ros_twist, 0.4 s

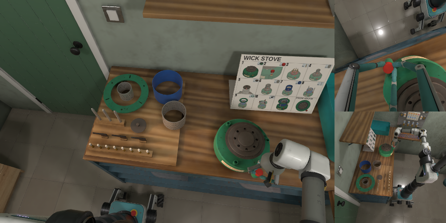R 330 -655 945, 0 0 -100, 77 64 0, 21, tips 0 -23 198, 12 5 197, 2 13 195. Base. Camera 109 -331 1893, 44 10 -89, 14 -99 -4

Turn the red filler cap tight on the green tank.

twist: {linear: {x: -0.001, y: 0.000, z: 0.000}, angular: {x: -0.01, y: 0.00, z: -0.08}}
gripper: {position: 0.018}
thumb: {thumb_x: 0.001, thumb_y: 0.005, thumb_z: -0.004}
index: {index_x: -0.004, index_y: 0.004, index_z: -0.002}
middle: {middle_x: -0.003, middle_y: 0.002, middle_z: 0.001}
cmd_vel: {linear: {x: 0.000, y: 0.000}, angular: {z: 0.000}}
